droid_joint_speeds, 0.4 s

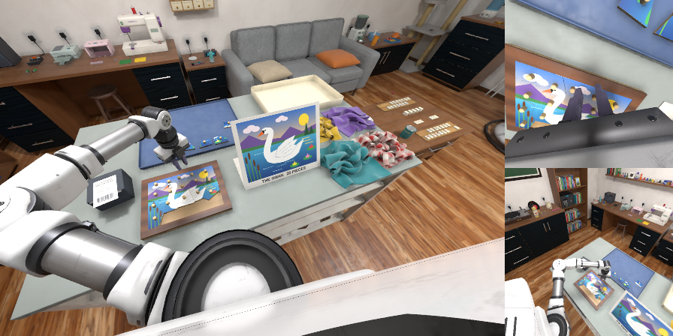R joints -69 100 101 100 82 78 -71, 721 179 70, -1 0 -100, 67 -74 0, 23. Torso joints 629. Base. Camera 243 -15 612, 59 -13 -80, -21 -98 0

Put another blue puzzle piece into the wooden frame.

[0.72, -0.13, -0.01, -0.83, -0.02, 0.12, 0.96, 0.75, 0.000, 0.000, 0.000, 0.000]
